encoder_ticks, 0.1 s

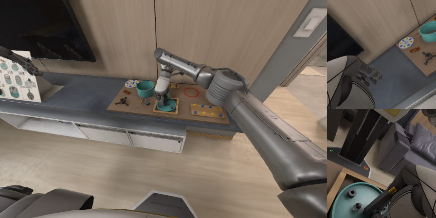R joints 89 8 -65 47 119 -105 -104, 614 92 40, -3 1 -100, -97 26 3, 1, tips 16 37 134, 17 60 135, 7 49 68, -12 47 60. L joints -13 81 61 126 94 -101 26, 386 554 280, 0 0 -100, -100 0 0, 104, tips 9 10 133, 25 -112 135, 6 -112 135, -11 -113 131. Torso joints 540. Base. Head 9 45. Camera 135 16 480, 69 11 -71, 15 -99 0
3058,2140,1313,2580,3398,848,863,1,16,37,134,17,60,135,7,49,68,-12,47,60,1896,2967,2740,3478,3115,901,2341,104,9,10,133,25,-112,135,6,-112,135,-11,-113,131,540,0,0,2048,2148,2563

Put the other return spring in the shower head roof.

3058,2140,1313,2581,3399,848,863,0,16,48,131,19,50,132,7,49,68,-12,47,60,1896,2967,2740,3478,3115,901,2341,82,9,10,133,19,-112,135,5,-59,110,-12,-63,115,540,0,0,2048,2148,2563
